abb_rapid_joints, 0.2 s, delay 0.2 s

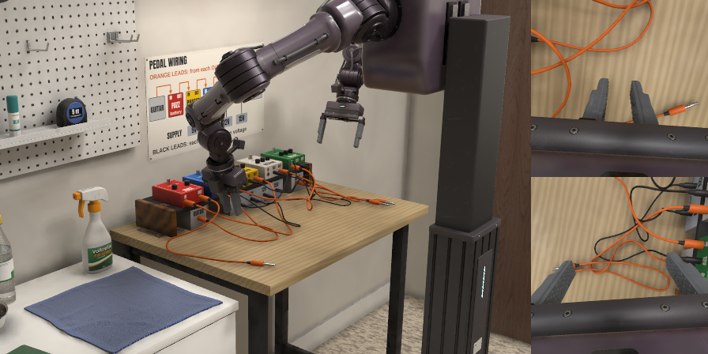R joints 46 59 -61 84 -75 8 5, 443 -265 183, -10 46 -88, 98 21 0, 110. L joints 40 63 -71 94 -57 -5 22, 403 267 110, 1 -31 -95, -100 -3 1, 26. Torso joints 913. Base. Camera -834 1639 741, 61 -74 -28, -77 -64 1
T_ROB_R: MoveAbsJ [46.4,58.9,-61.1,84.5,-75.0,8.1,5.4], vmax, fine, tool0;
T_ROB_R: g_MoveTo 110.0;
T_ROB_L: MoveAbsJ [40.3,63.1,-70.9,94.2,-56.8,-5.3,22.2], vmax, fine, tool0;
T_ROB_L: g_MoveTo 25.7;
Set_torso [913.1];
Set_base [0.0,0.0,0.0];

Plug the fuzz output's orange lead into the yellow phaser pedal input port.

T_ROB_L: MoveAbsJ [42.7,63.6,-79.5,91.6,-62.7,-2.6,-18.9], vmax, fine, tool0;
